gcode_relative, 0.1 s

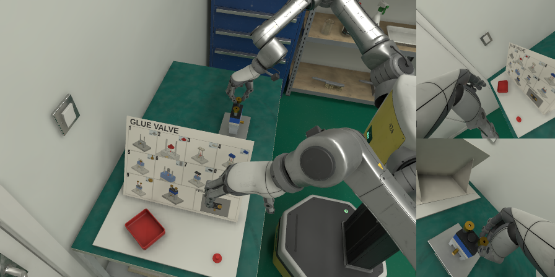R 606 -165 163, 0 -2 -100, 95 30 -1, 16, tips 16 34 133, 26 66 135, 7 66 135, -11 46 60. L 527 421 414, 0 0 -100, -100 0 0, 104, tips 9 10 133, 25 -112 135, 7 -113 135, -11 -113 131. Base. Camera 537 729 963, 13 -63 -77, -97 -23 2

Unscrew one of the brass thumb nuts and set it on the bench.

T1 G91 G1 X0.4 Y-0.5 Z0.5 A-0.1 B-0.2 C2.1 S1.5
T1 M100 (thumb) -0.3 -1.0 0.5
T2 G91 G1 X0.2 Y-0.5 Z0.1
